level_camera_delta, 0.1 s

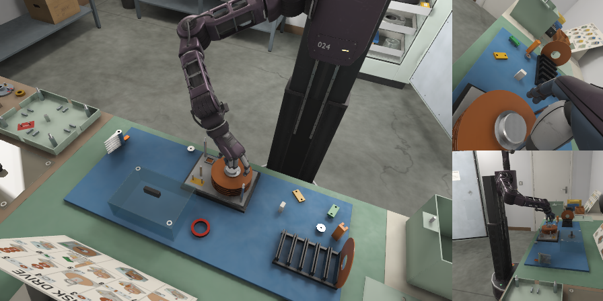R 55 676 555, 0 100 -3, 79 -2 -61, 81, tips 12 -11 103, 20 89 104, 6 89 105, -9 34 61, -18 31 60. Base. Camera 799, 4 74 67, 100 -5 0

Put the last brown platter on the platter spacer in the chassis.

R500500500t500500500i500501500m500501500r500500497l501501491 B500500500
